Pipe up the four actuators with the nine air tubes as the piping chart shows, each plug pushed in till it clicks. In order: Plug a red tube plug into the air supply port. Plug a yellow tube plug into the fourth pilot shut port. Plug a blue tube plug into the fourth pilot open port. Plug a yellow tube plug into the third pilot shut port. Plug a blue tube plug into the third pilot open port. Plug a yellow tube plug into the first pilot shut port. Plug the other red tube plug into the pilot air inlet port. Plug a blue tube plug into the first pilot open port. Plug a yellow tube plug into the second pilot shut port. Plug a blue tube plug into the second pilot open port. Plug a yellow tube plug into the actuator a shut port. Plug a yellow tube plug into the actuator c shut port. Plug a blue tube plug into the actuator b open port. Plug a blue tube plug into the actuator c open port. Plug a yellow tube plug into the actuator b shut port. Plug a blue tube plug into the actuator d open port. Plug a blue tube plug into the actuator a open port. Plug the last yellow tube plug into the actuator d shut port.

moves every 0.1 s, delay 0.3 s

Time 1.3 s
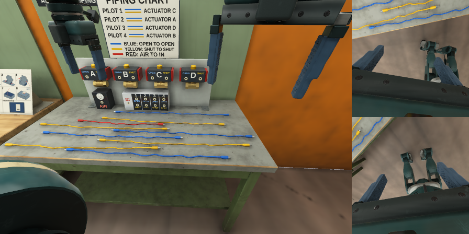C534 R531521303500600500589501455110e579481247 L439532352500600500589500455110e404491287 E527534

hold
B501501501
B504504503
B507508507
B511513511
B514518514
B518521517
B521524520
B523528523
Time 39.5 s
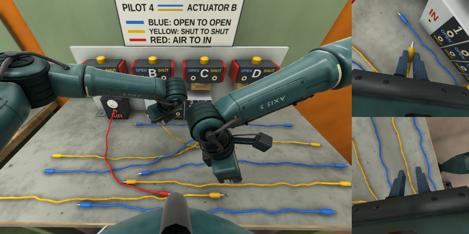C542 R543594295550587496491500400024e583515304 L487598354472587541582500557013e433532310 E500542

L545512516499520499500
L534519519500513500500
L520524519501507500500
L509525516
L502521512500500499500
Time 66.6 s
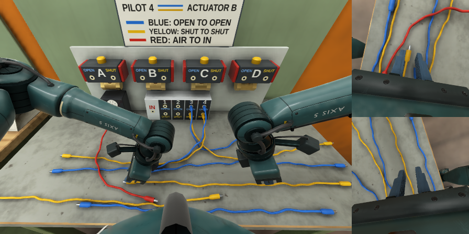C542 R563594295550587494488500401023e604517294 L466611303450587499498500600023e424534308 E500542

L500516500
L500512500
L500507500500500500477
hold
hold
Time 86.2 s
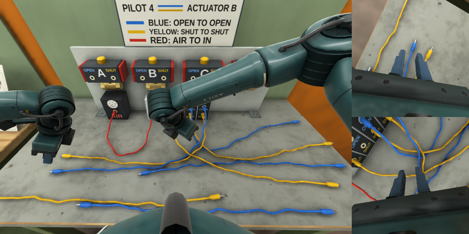C542 R515596332535587536571501430023e563519309 L410596310451586489477500597024e378527271 E500542

R551505445499527500500e535499490 L571507501
R546506451499522500500 L570512501
R539506458499516499500 L568516501
R528505470499510499500 L560520501
R518503480 L550521501
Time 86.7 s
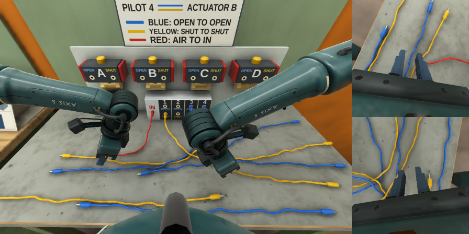C542 R542597303547587515528501404023e581517306 L448599310451586489478500598024e404524298 E500542

R508502490500502500500 L535517501
R503501497 L522512501
L510506501
L503502501
Le502497500
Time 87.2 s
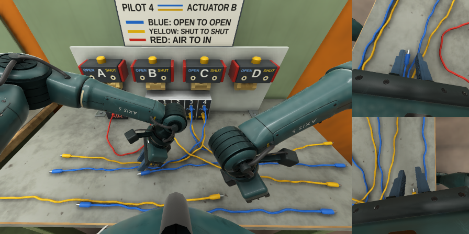C542 R553599292549587509516501401023e591518302 L475608310451586488478501597024e431533310 E500542

hold
hold
hold
hold
L499500500
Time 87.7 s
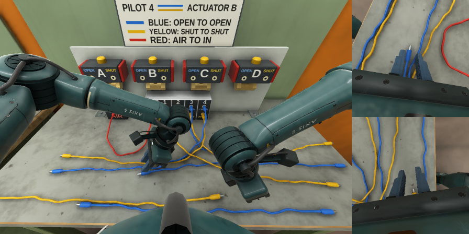C542 R553599292549587508516500401023e591518302 L476609310451587488478501597024e434533310 E500542

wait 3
L500505500
L500511499500500500497
L500517499
L500520499501500500500
L500520499
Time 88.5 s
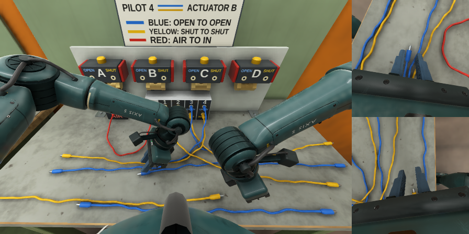C542 R553599292549587508516500401023e591519302 L476611310452587488478500597024e434534310 E500542

L500518499
L500513500
L500509500
L500507501
L500507501499500499480
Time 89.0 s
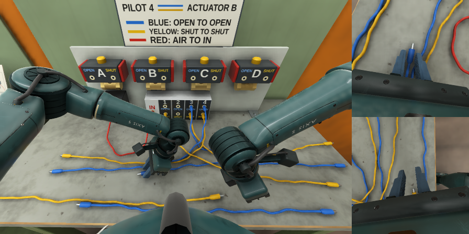C542 R553599292549587508516500401023e591519302 L476621310451587489477500597021e436539311 E500542

hold
hold
hold
L500506498498501499500
hold
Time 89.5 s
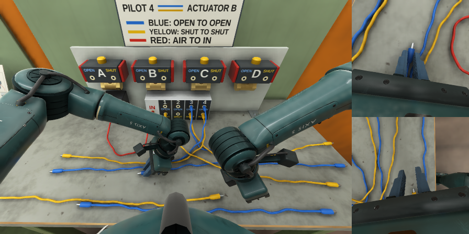C542 R553599292549587508516501401023e591519303 L476621311451586490477498597013e436540311 E500542

hold
L501501498
L501495498
L501483501499502499500
L501471505500505500500
L502465510500511500500
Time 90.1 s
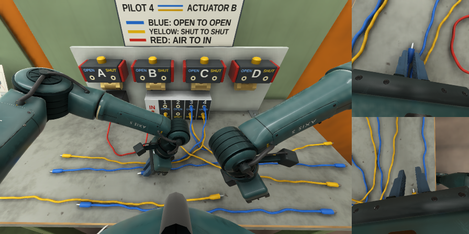C542 R553599292549587508516500401023e591519302 L476620310451586489478499597013e436540311 E500542

R500500500 L503465516499518500500
L505469523499525501500
L507474529499531501500
L508480531500534500500
L508485531500535500500
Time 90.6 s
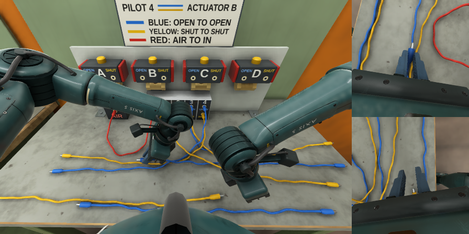C542 R553599292549587508516500401023e591518302 L477605316450587499499500600013e435531310 E500542

L509489531500535500500
L510491531499534500500
L510491531499535500500e491489496
L510492530499535501500
L511492529500535500500
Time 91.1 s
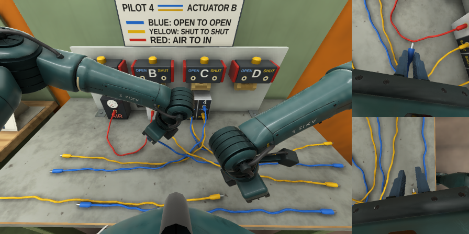C542 R553599292549587508516500401023e591518302 L482596332459587529558500581013e434523309 E500542

L511492529500535500500
L511493531500532500500
L511496532499528500500
L510504531499522500500
L507512529500516500500
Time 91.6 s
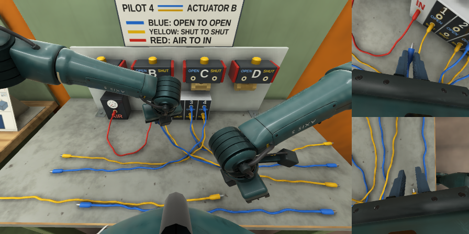C542 R553599292549587508516500401023e591519302 L487591348484586548595500530013e428519306 E500542

L505520524500509500500
L503523519
L501520513
L499514508
L500507503
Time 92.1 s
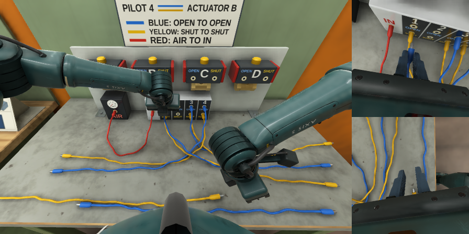C542 R553599292549587508516500401023e591519302 L491596364500586550600500501013e426524307 E500542

L500502501
hold
hold
hold
hold
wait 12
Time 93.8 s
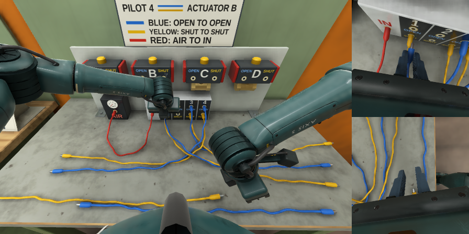C542 R553599292549587508516500401023e591519302 L491602367499586551600500501013e428528308 E500542

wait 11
R494502500 L498498506
R487505500 L496497511501501500500
R476509500 L497497513
R469513500 L498498513
R466516500 L500499511
R468517499 L500500509
R476514499 L500500507
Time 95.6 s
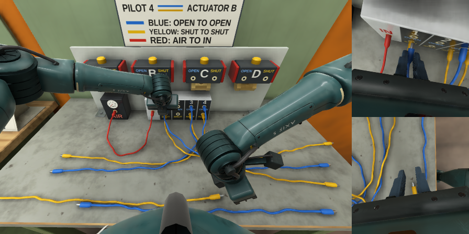C542 R546602292550586508516500401023e585521306 L490600371500586551600500500013e428529309 E500542

R485510500 L500500505
R493506500 L500500504501500500500
hold
hold
hold
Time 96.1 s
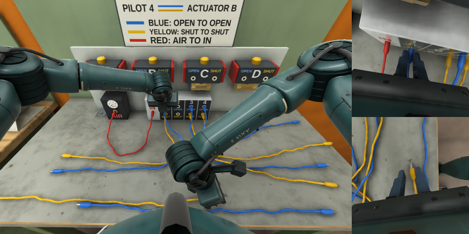C542 R534609292550586508516500401023e569528311 L490600375500586551600500500013e429530309 E500542

hold
hold
R501500501
hold
R500500501
hold
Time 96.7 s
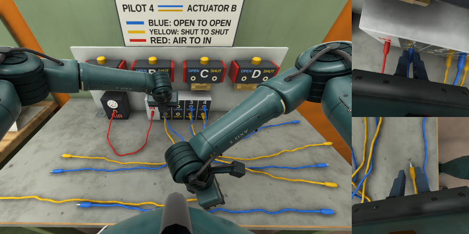C542 R533609292549586508516501401023e568528311 L490600375500586551600500500013e429530309 E500542

hold
R500505500 L500500505
R500511500499501500500 L500500507
R500517500 L500500507
R499521500500501500500e493512502 L500500507
R499521500500501500500e493510502
R500518501
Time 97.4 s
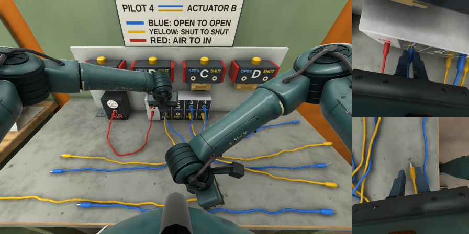C542 R534611292550586508515500401023e568530312 L490600376500586551600500500013e430530309 E500542

R500514501
R500510500500500500477
hold
R500503501
hold
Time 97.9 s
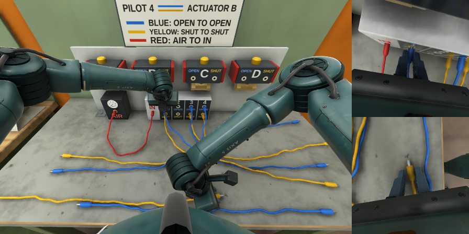C542 R533621292550586507514500401023e565535312 L490600376499586551600500501013e430530310 E500542

hold
R501503501500500501500
hold
hold
L500500503501500499511
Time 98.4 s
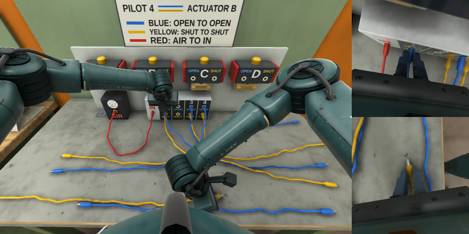C542 R533622292550586507514500401013e565536313 L490600376499586551600500501013e430530310 E500542

L500500501
L500501499
hold
hold
L500500500
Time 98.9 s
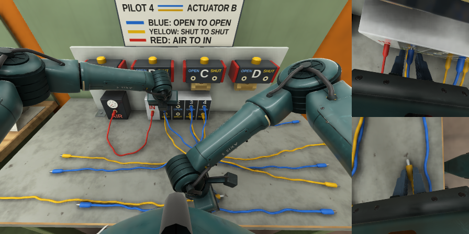C542 R533622291550587507514500401013e565536312 L490600376500586551600500501024e430530309 E500542

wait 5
L501501500
hold
hold
hold
L501504501500499500500
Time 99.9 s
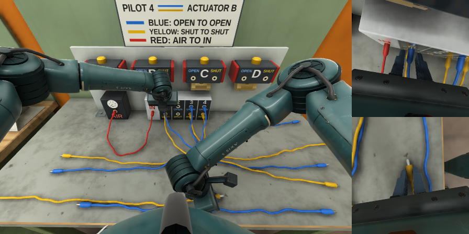C542 R533622292550587507514500401013e565536312 L490600376500586552600499501024e429530309 E500542

L501508500500497500477
L500507500
hold
hold
hold
hold
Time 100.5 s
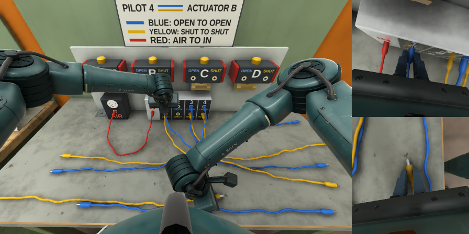C542 R533622292550587507514500401013e565536312 L490602376499586552600500503013e431531310 E500542

L500500501499502500500
L500500501498503500500
L501500504
L501500508
L501500512
L501501515
L501501512
